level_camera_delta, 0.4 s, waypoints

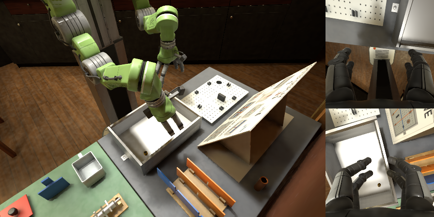R 0 523 408, 27 95 14, 47 0 -88, 35, tips 18 -26 146, 18 25 147, -18 25 147, -18 -25 147. L -1 533 697, 0 100 0, -68 0 -74, 126, tips 18 74 147, 18 -74 147, -18 -74 147, -18 74 147. Base. Camera 660, -4 73 68, 100 6 0

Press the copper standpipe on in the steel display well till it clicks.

R501500500500500500501t500500500i500500499m500500499r500500499 L501500500 B596513474
